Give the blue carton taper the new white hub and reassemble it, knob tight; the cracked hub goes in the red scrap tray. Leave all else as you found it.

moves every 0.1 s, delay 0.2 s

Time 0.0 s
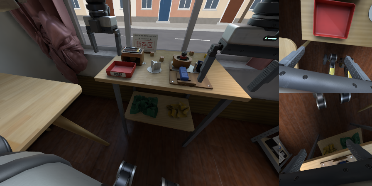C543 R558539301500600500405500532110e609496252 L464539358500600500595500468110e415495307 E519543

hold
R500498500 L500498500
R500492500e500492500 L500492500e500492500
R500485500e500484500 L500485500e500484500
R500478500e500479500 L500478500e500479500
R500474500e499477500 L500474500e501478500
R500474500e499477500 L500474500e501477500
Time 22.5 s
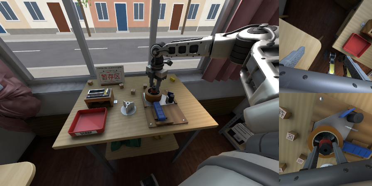C540 R522584363500600500565500424038e579515321 L385540297500600500591500543110e385497226 E475540

R500500500500500500480
hold
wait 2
R500500500500496500500
R500500500500476500500
R500500500500455500500e500500500
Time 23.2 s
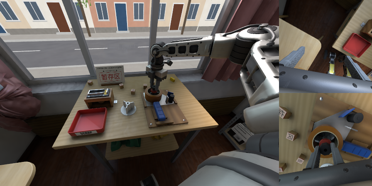C540 R522584363500600500565500424028e579515321 L385540297500600500591500543110e385497226 E475540

R500500500500444500500
R500500500500442500500
R500500500500441500500
R500500500500441500500
R500500500500441500500e501502500
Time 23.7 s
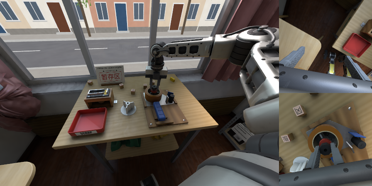C540 R522584363500600500600500500028e579516321 L385540297500600500590500543110e385497226 E475540

R500500500500441500500
R500500500500442499500
R500500500500442499500
R500500500500441499500e500500500
R500500500500441499500
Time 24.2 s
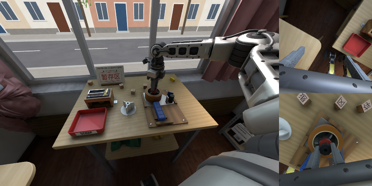C540 R522584363500600500547500588028e580518322 L385540297500600500591500543110e385497226 E475540

R500500500500441499500
R501500500500441499500
R501500500500442499500
R500500500500442499500e499499500
R500500500500441499500
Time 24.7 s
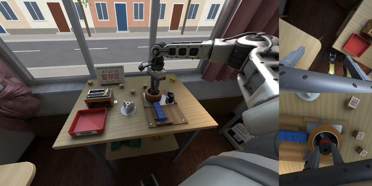C540 R522584363499600500445500583028e581520322 L385540297500600500591500543110e385497225 E475540

R500500500500441499500
R501500500500441499500
R501500500501442499500
R500500500501442500500e500499500
R500500500501445500500
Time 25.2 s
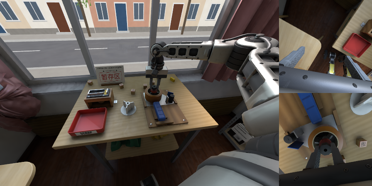C540 R522584363500600500400500492028e581521322 L385540297500600500590500543110e385497226 E475540

R500500500501465500500
R500500500501487500510
hold
hold
R500500500500500500500
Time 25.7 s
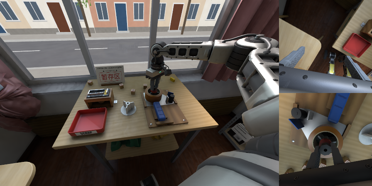C540 R522584363500600500424500435038e581521322 L385540297500600500591500543110e385497226 E475540

R500500501500504500500
R500500500500524500500
R500500500500545500500
R500500500500556500500
R500500500500558500500e499496500
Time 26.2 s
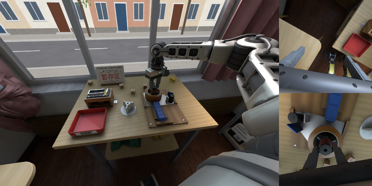C540 R522584363500600500411500454038e581521322 L385540297500600500591500543110e385497226 E475540

R500500500500558500500
R500499500501558500500
R500500500500559500500
R500500500500559500500e500496499
R500500500500559500500
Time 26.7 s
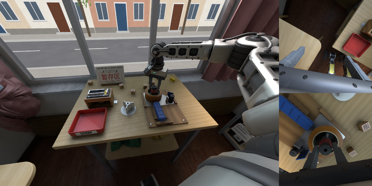C540 R522584363500600500416500555038e581520322 L385540297500600500591500543110e385497226 E475540

R500500500500558500500
R500500500500558500500
R500500500500558500500e498494500
R500500500501559500500
R499500500501559500500
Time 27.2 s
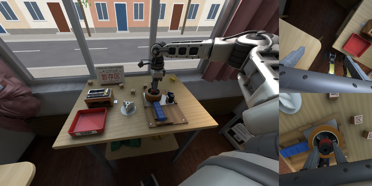C540 R522584363500600500508500600038e580519322 L385540297500600500590500543110e385497226 E475540

R500500500500558500500
R500500500500558500500
R500500500500559500500
R500500500500559500500e499494499
R500500500500558500500
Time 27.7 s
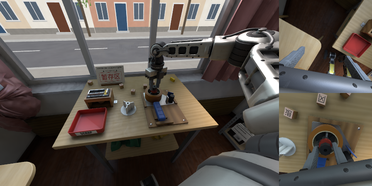C540 R522584363500600500591500541038e580518322 L385540297500600500591500543110e385497226 E475540

R500500500501558500500
R500500500500558500500
R500500500500555500500
R500500500500535500500
R500500500500513500500
